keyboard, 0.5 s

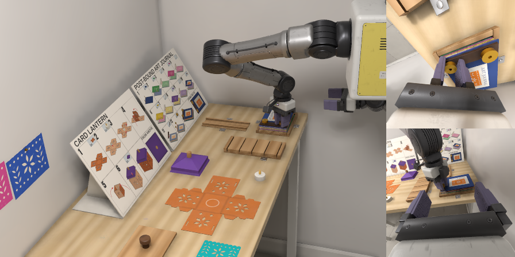R 470 971 1981, -93 6 36, 36 0 93, 94. L 289 1065 1989, 0 100 0, -58 0 81, 24. Base. Camera 1937, -3 47 88, 100 6 0

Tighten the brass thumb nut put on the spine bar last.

L> e2 z15
